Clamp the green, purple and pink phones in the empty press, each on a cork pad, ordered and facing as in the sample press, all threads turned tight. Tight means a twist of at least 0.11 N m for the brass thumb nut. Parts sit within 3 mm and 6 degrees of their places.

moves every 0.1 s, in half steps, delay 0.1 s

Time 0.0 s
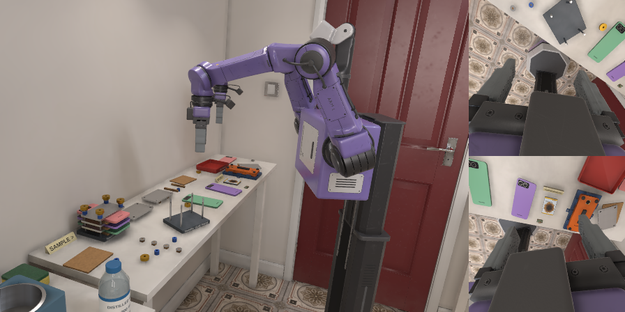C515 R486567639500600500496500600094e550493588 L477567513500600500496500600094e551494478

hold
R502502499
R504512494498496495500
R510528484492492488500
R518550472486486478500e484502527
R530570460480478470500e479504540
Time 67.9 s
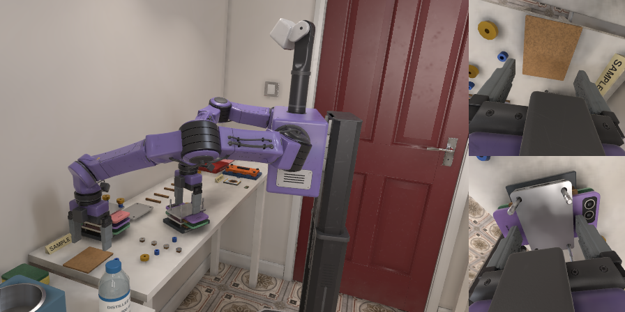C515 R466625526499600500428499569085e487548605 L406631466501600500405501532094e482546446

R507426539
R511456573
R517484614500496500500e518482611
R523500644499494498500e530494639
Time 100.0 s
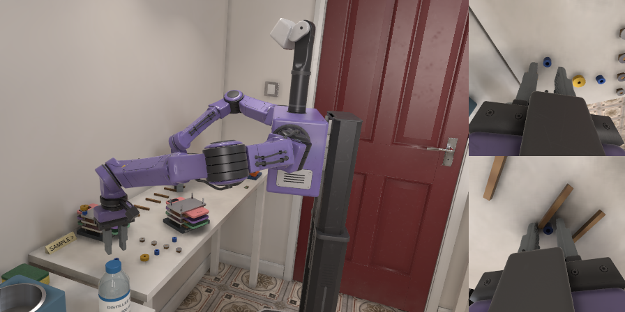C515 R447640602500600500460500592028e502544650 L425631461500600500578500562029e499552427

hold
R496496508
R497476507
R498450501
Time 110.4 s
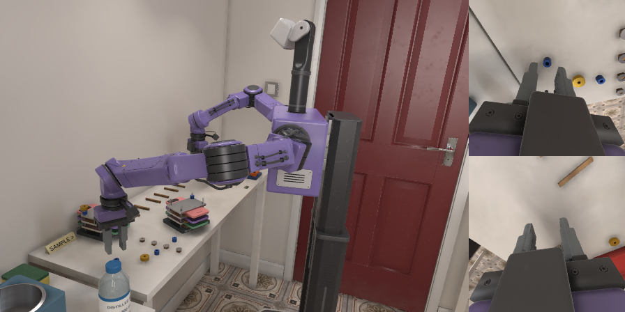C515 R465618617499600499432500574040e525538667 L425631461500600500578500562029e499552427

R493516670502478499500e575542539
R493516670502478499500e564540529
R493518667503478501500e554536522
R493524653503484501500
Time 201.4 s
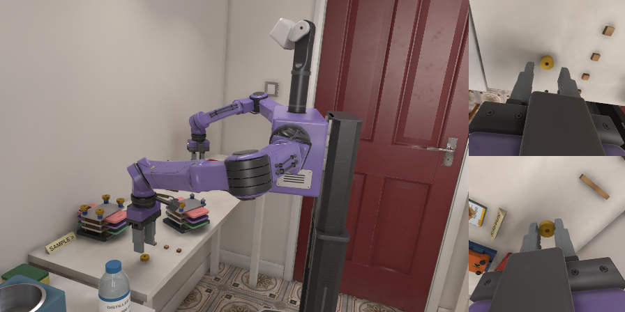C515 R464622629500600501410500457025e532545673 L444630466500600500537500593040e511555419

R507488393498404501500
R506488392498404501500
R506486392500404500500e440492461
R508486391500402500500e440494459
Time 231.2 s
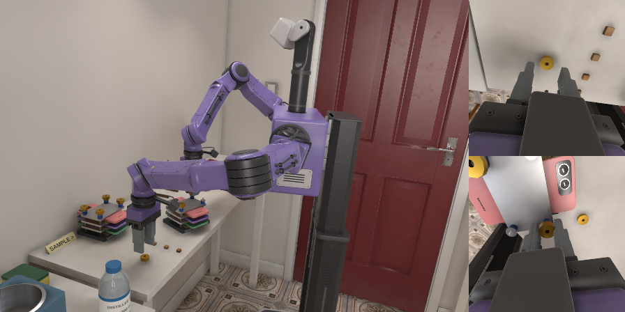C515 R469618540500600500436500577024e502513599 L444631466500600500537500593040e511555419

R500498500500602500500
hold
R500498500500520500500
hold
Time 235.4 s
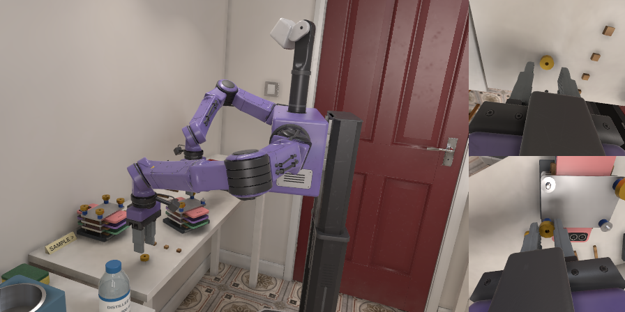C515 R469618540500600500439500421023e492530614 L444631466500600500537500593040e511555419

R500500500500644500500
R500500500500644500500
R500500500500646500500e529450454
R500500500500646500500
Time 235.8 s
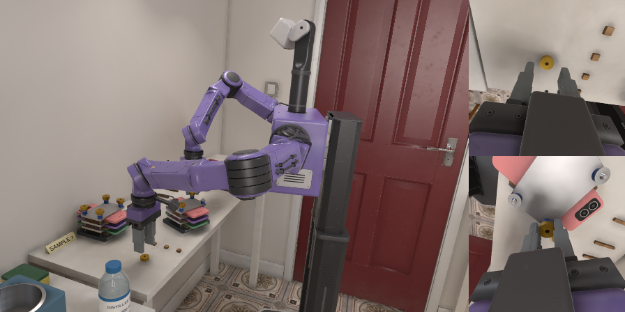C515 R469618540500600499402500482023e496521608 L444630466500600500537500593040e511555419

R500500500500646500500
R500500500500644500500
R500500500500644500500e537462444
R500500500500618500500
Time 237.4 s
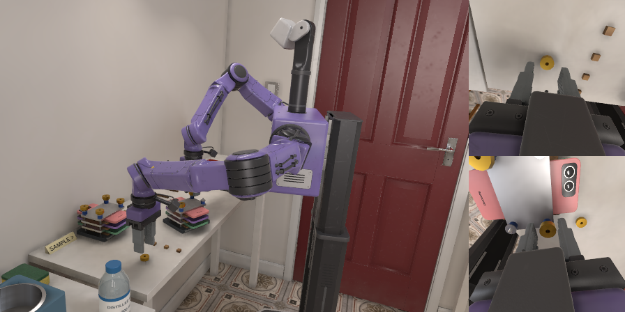C515 R469618540500600500415500553034e501514601 L444631466500600500537500593040e511555419

R500500500501352502500
R500500500501352502500
R500500500500350500500e472558541
R500500500500350500500
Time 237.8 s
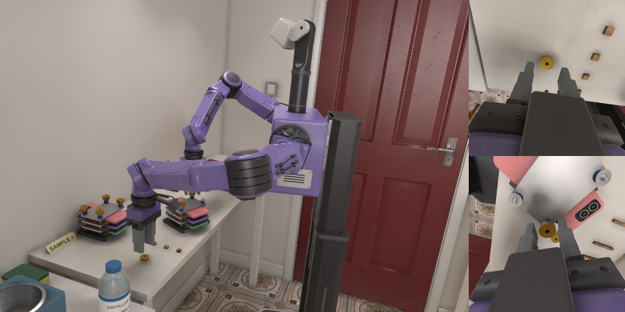C515 R469618540500600500405500470034e495523609 L444630466500600500537500593040e511555419

R500500500500350500500e477562537
R498500501500352500500
R501500502500352500500e483560528
R501500502500352500500
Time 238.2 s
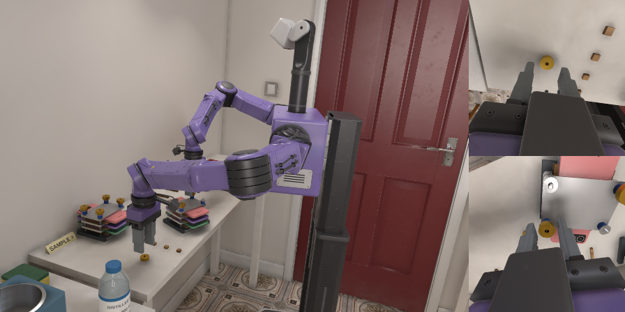C515 R469618540500600500462500407034e491533615 L444631466500600500537500593040e511555419

R501500502500350500500e487560521
R500502500498350501500
R500502500498350501500e491558516
R500500500500360500500
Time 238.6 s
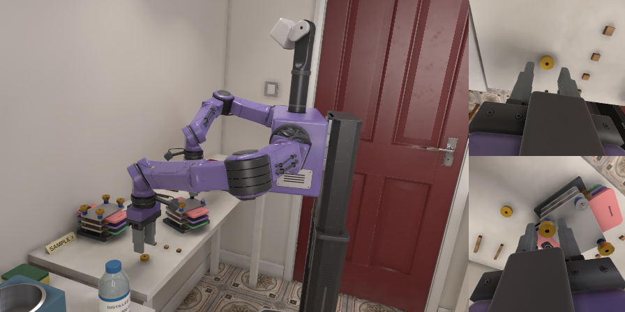C515 R469618540500600500547500412034e489542619 L444631466500600500537500593040e511555419

R500500500501400502500e497536509
R500500500500446500500
hold
hold
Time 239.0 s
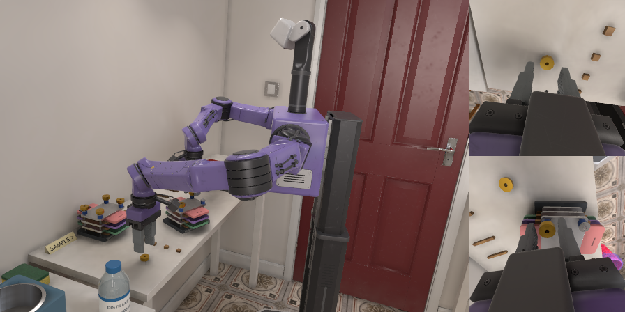C515 R469618540500600500586500449034e488549621 L444631466500600500537500593040e511555419

hold
hold
R500500500500550500481
R500500500500598500500e503464491
R500498500500636500500
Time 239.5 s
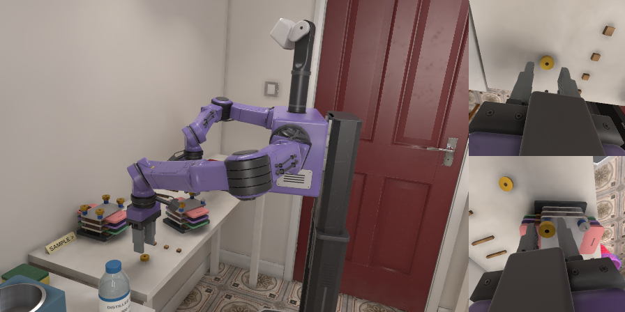C515 R469618540500600500583500445024e488549621 L444631466500600500537500593040e511555419

R500498500500648500500e507448485
R500498500500650500500
R500498500500650500500e512444482
R500498500500652500500
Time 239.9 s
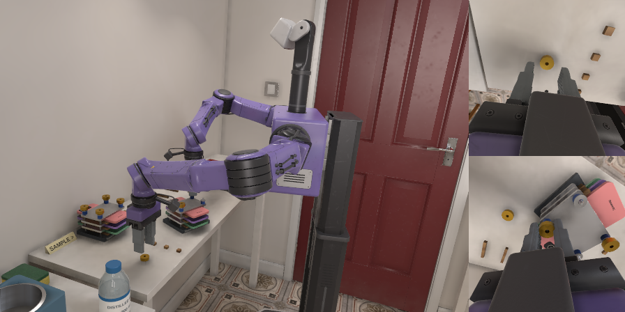C515 R469618540500600500517500401023e489540619 L444630466500600500537500593040e511555419

R500498500500652500500e516442474
R500498500500652500500
R500498500500652500500e521444466
R500498500500652500500
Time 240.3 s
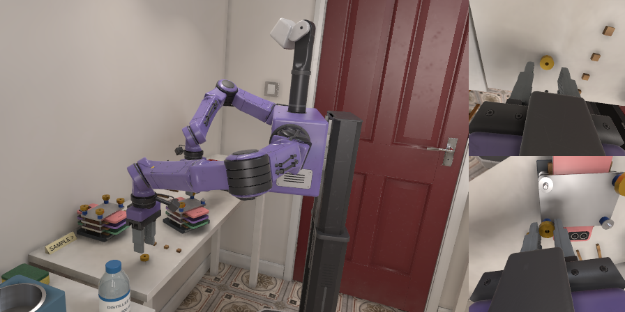C515 R469618540500600499434499424023e492530614 L444631466500600500537500593040e511555419

R500498500502652499500
R500498500502652499500e529446454
R500498500502650499500
R500498500500650500500
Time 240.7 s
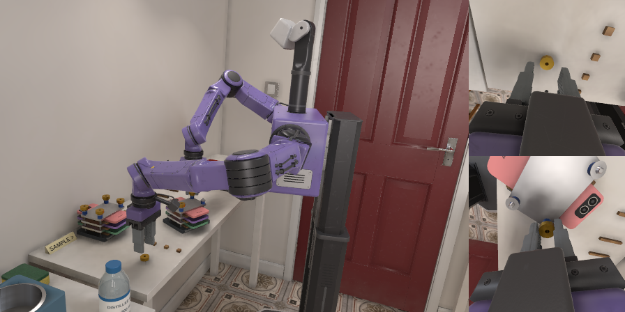C515 R469618540500600500400500503023e497520607 L444631466500600500537500593040e511555419

R500498500500652500500e538452445
R500498500500652500500
R500498500500644500500
R500498500500602500500
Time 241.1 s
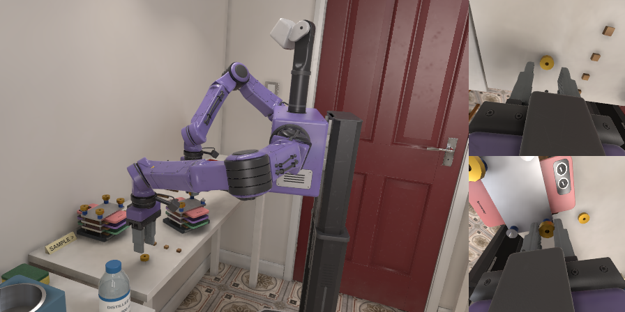C515 R469618540500600500439500579023e502512598 L444630466500600500537500593040e511555419

R500498500501556502500
hold
hold
hold
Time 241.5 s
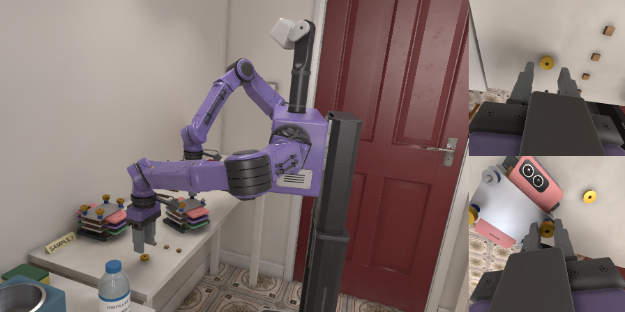C515 R469618540500600500480500598023e506509593 L444631466500600500537500593040e511555419

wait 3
R500496500
hold
hold
R500496500500450500511e482512527
R500496500500402500500
R500496500500366500500
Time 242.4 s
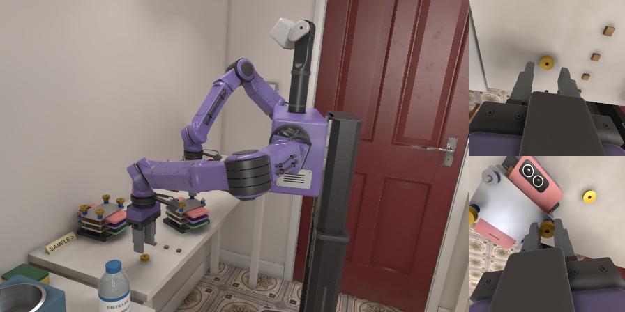C515 R469618540500600500474500597028e506509593 L444631466500600500537500593040e511555419

R498502501500356500500e459544557
R498502501500352500500
R500502500501352502500e462554555
R500500500501352502500
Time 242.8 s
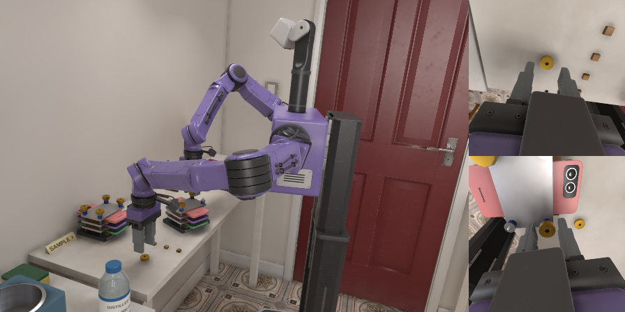C515 R469618540500600500412500548034e499516603 L444631466500600500537500593040e511555419

R501500502501352502500
R501500502500350500500e473558542
R500500500500350500500
R500500500500350500500e477562533
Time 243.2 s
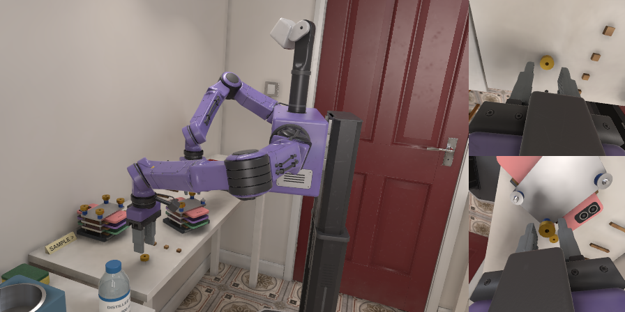C515 R469618540500600500407500464034e494525611 L444631466500600500537500593040e511555419

R498500501501352502500
R500500500500352500500e483560528
R500500500500352500500
R500500500500352500500e487562523
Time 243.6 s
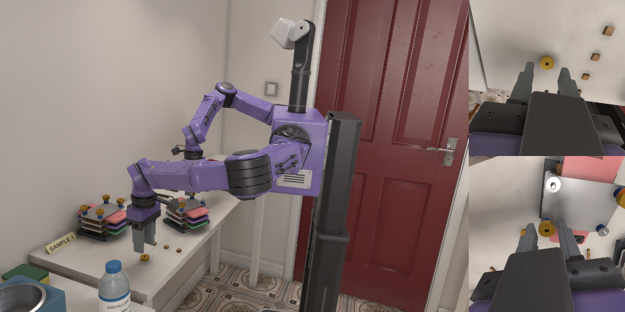C515 R469618540500600500468500405034e491535616 L444631466500600500537500593040e511555419

R500500500501350502500
R501500502500350500500e492558520
R501500502500358500500
R500500500500400500500
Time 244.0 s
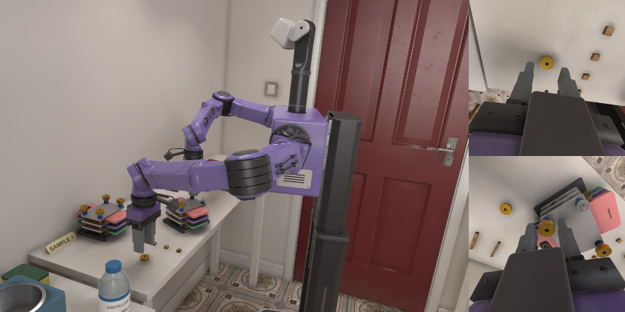C515 R468617540500600500542500409034e489544620 L444630466500600500537500593040e511555419

R500500500500446500500
hold
hold
hold
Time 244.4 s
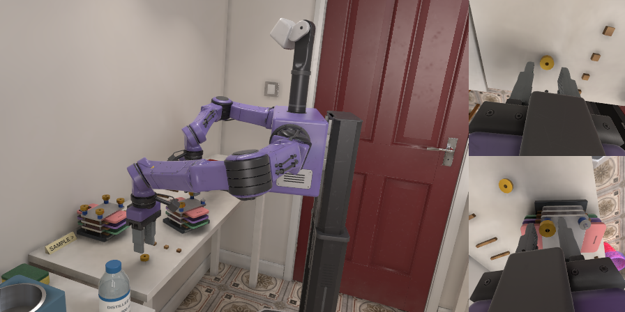C515 R469617540500600500583500445034e488549621 L444631466500600500537500593040e511555419

hold
hold
hold
R500502500
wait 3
R500500500500548500481e502486499
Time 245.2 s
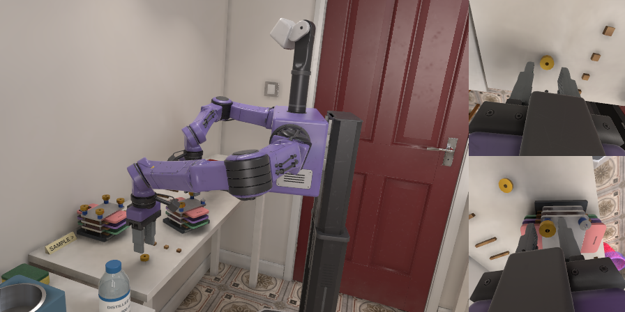C515 R468618540500600500583500445034e488549621 L444631466500600500537500593040e511555419

R500500500500596500500
R500500500500632500500e506454491
R501500502500644500500
R501500502500648500500e509448484
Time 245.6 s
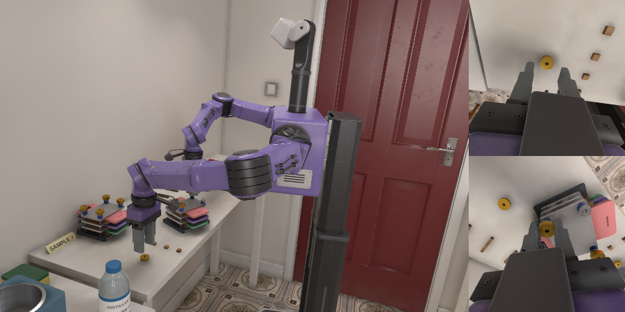C515 R468618540500600500544500410024e489545620 L444630466500600500537500593040e511555419

R501500502500648500500
R502500499500648500500e513446477
R502500499500648500500
R502500499500648500500e517444469
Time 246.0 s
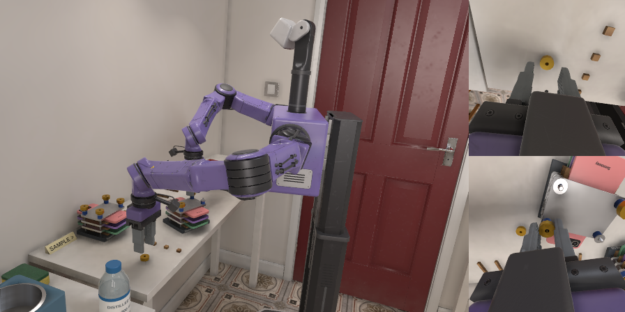C515 R468618540500600500461500408024e490535617 L444631466500600500537500593040e511555419

R502500499500644500500
R502498499500618500500
R502498499500588500500e513470479
R500498500500564500500
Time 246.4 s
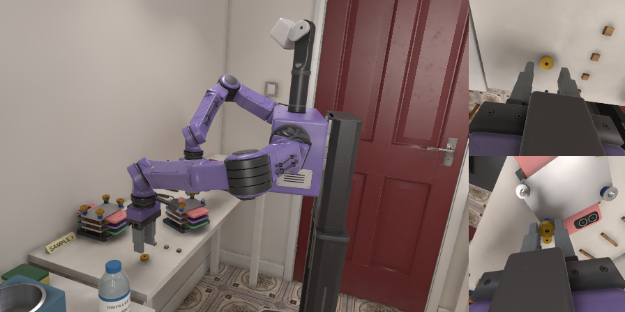C515 R469618540500600500408500461024e494526612 L444631466500600500537500593040e511555419

R500498500500554500500
R500498500500550500500
R499498498500550500500
R499498498500550500500
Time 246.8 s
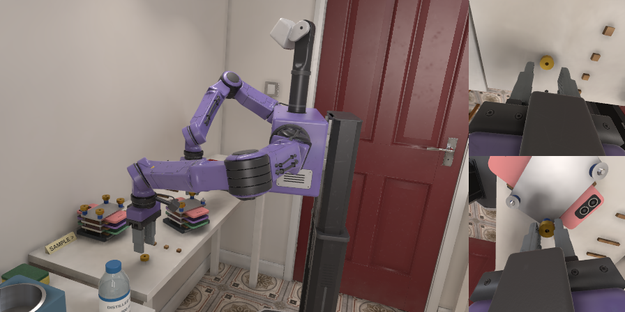C515 R469618540500600500401500489024e495523609 L444631466500600500537500593040e511555419

R499498498500550500500
R499498498500550500500
R499498498500550500500e508486487
R499498498500550500500
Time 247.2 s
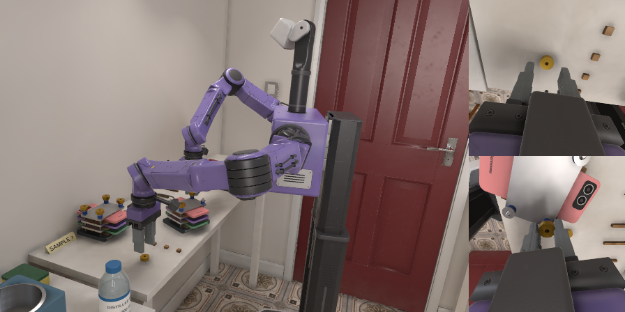C515 R469618540500600500402500517024e497519606 L444630466500600500537500593040e511555419

R500498500498550501500
R500498500498550501500
R500500500500550500500
R500500500500550500500
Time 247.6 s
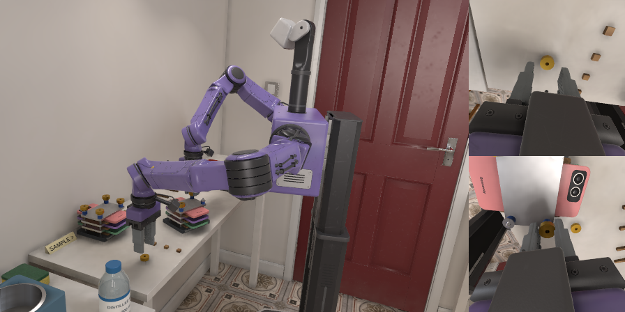C515 R469618540500600500411500545025e499517604 L444631466500600500536500593040e511555419

R500500500500550500500
R501500502500548500500
R501500502500546500500e510488486
R501500502500532500500
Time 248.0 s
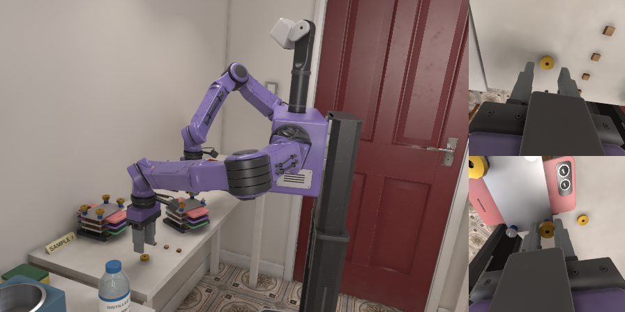C515 R468618540500600500430500571024e501514600 L444631466500600500537500593040e511555419

hold
R500500500500498500500
hold
hold
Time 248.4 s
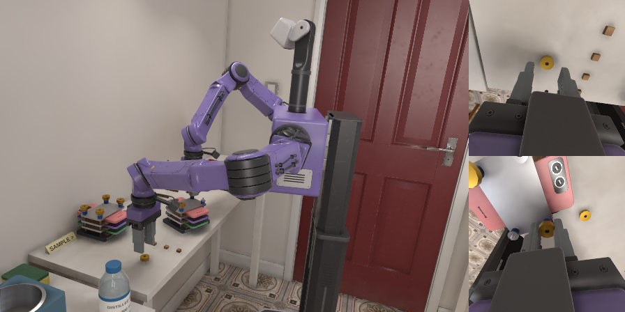C515 R469618540500600500436500577024e502513599 L444631466500600500537500593040e511555419

hold
hold
R500500500500520500500
R500500500500538500500
R500500500500538500500
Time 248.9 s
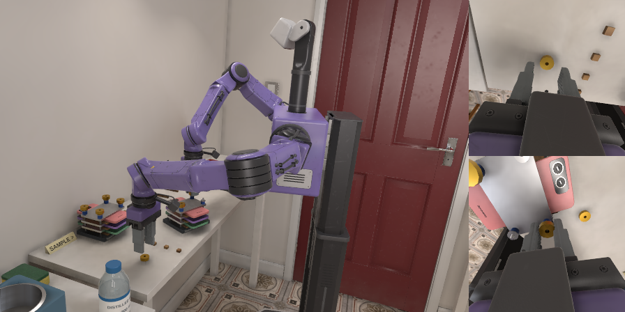C515 R469618540500600500436500577024e502513599 L444631466500600500537500593040e511555419

hold
hold
hold
hold
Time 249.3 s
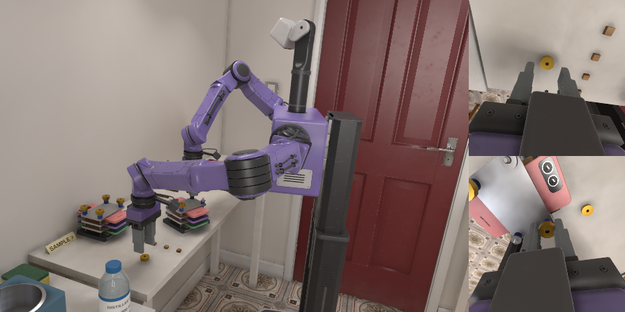C515 R469618540500600500449500586025e503512597 L444631466500600500537500593040e511555419

R500500500500502500511
hold
hold
hold
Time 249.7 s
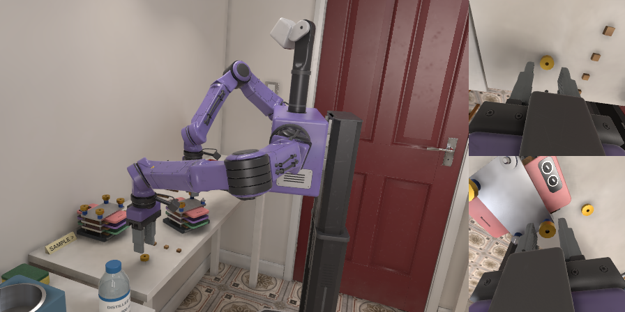C515 R469618540500600500450500586036e503512597 L444631466500600500537500593040e511555419

R501488502
R501466502
R502450513500500500524
R504446531
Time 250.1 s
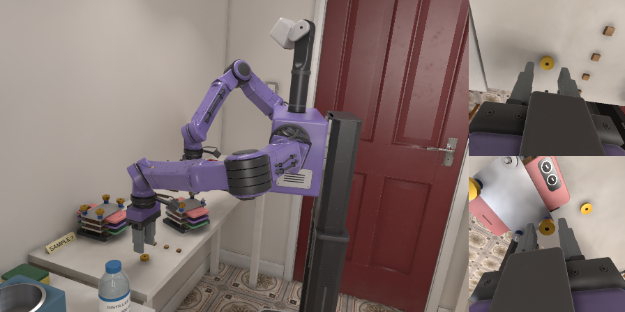C515 R469615540500600500450500587036e504511598 L444631466500600500537500593040e511555419

R508456565
R511468601e530470586
R514478631e536472606
R517484648e544478618
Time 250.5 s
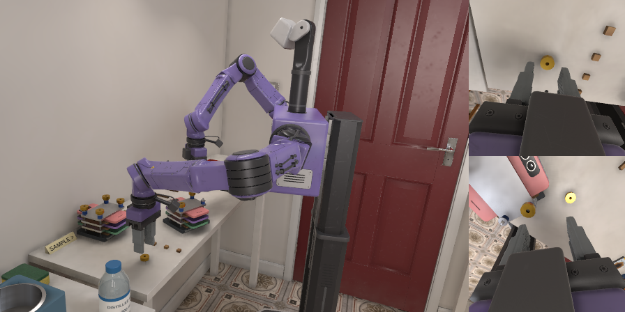C515 R470608552500600500450500587060e508505606 L444631466500600500537500593040e511555419

R518486655e554484621
R518488657e561490621
R519486659e569498618
R519486659e576506615
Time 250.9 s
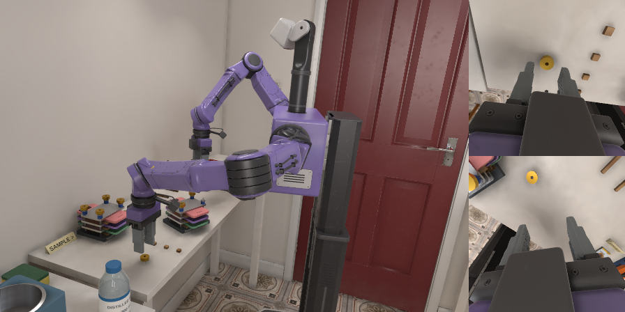C515 R472605578499600499450500586060e517502627 L444630466500600500537500593040e511555419

R520488656e582514609
R519488652e585522599
R517490634e576524583
R513492605e562522562
